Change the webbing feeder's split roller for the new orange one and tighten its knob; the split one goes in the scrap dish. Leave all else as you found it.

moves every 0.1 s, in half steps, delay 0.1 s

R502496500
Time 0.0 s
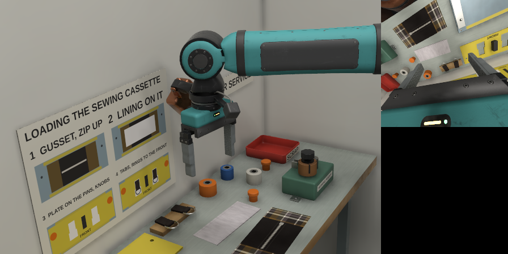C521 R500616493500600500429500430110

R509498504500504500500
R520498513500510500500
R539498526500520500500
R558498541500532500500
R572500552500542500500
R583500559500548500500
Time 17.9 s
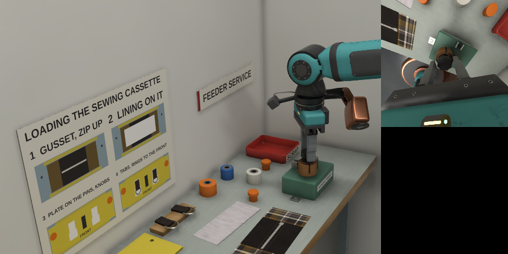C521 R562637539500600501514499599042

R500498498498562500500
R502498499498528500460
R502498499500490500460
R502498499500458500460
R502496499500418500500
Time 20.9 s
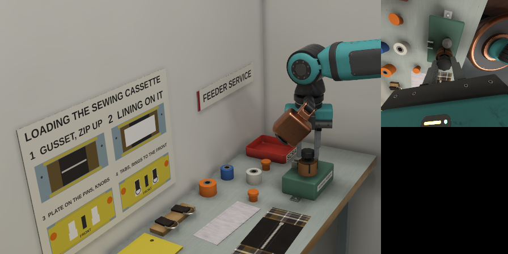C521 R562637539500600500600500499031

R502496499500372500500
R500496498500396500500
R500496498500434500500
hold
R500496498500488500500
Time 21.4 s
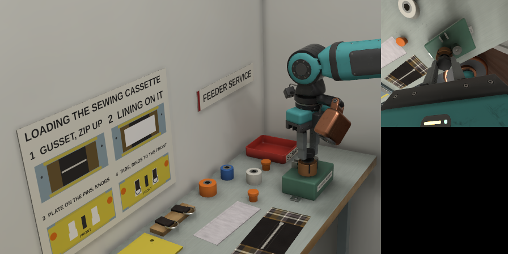C521 R562637539500600500579500561031

hold
hold
hold
R500496498500522500511
R500496498500546500500
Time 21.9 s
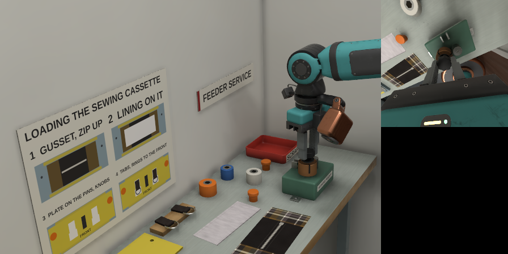C521 R562637539500600500579500561042

R500498498500584500500
R500500498500616500500
R500498498500638502500
R500498498501646502500
R502498500501648502500
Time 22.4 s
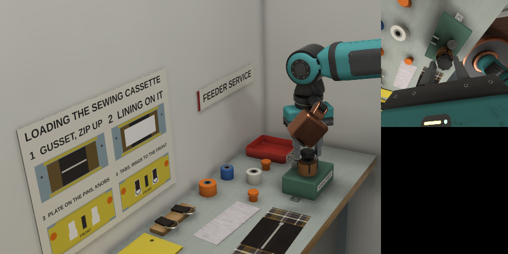C521 R561637539500600500599500490042

R502498500500648502500
R502498500500650502500
R500498500500650502500
R502498499500650500500
R502498500500648500500
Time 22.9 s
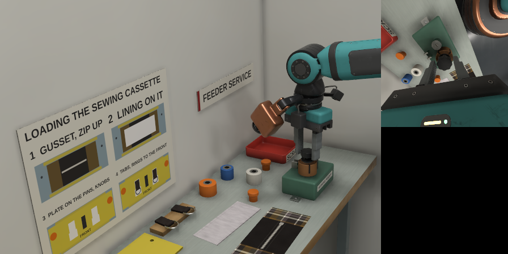C521 R561637539500600500542500409042

R502498500500648500500
R502498500501648502500
R502498499501650502500
R502498499502650500500
R502496499500650500500
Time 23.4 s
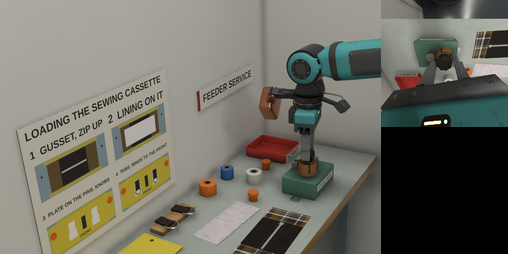C521 R562637539500600500443500418042

R502498499500650500500
R502498499500648500500
R502498499500648500500
R502498499500648500500
R502498499500650500500
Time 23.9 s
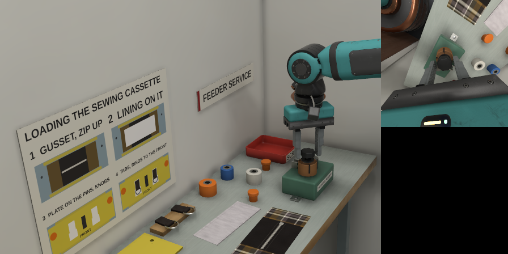C521 R562637539500600500400500508042

R502498499500650500500
R502498499500650500500
R500498498500648500500
R500498498500648500500
R500498498500648500500
